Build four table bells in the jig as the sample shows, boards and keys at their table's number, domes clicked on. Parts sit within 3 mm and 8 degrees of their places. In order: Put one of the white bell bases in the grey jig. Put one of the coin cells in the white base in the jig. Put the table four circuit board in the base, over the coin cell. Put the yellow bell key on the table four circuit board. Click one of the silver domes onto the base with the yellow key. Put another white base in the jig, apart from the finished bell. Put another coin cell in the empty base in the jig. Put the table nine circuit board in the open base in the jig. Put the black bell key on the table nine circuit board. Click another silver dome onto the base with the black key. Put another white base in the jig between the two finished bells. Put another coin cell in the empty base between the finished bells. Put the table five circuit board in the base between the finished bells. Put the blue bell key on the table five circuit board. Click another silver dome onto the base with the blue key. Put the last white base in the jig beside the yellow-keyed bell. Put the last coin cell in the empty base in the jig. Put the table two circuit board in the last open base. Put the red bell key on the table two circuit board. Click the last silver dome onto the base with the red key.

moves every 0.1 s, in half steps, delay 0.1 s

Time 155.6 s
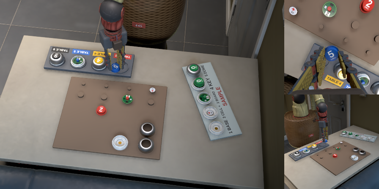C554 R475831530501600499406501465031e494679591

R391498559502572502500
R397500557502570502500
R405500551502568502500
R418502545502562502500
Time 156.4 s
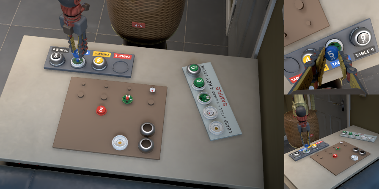C554 R439833548501600499413501550031e475679600

R494510506
R500506502
hold
hold
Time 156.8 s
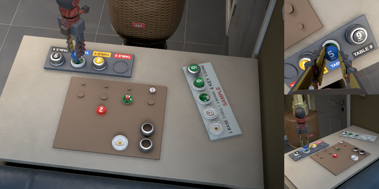C554 R438835549500600500418500557031e473681599

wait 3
R504498502
hold
R504496502
hold
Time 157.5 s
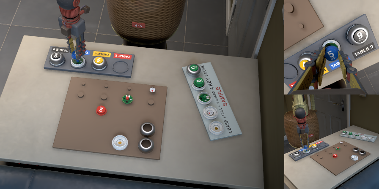C554 R438835549500600500417500556031e473681599

hold
R502502502
R502508502
R504514502
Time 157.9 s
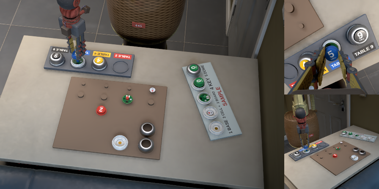C554 R438836549500600500417500556031e473681599

R502518500
R502518502
R502514502
R502510502
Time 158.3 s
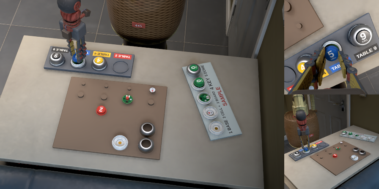C554 R439840549500600500417500556031e472684597

R502506502
R502504502
R502502502
hold
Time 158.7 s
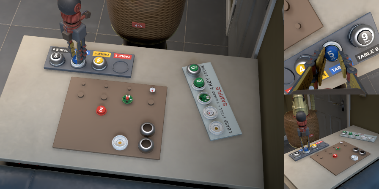C554 R439842549500600500417500556031e471685596

R502498502
hold
hold
R502498502500500500538
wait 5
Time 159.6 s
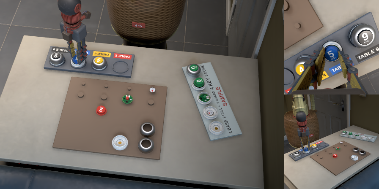C554 R439842549500600500417500556036e471685595

hold
hold
hold
hold
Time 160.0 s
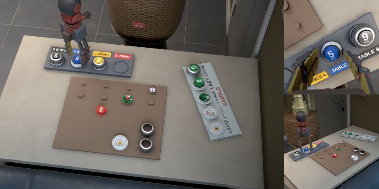C554 R439842549500600500417500556069e471685595

R502490502
R502478500
R512468488
R532464466
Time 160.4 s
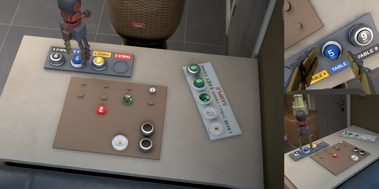C554 R439840549500600500417500556069e472684596

R553472441500498500500
R571482419500496500500
R581492409500494500500
R585496403
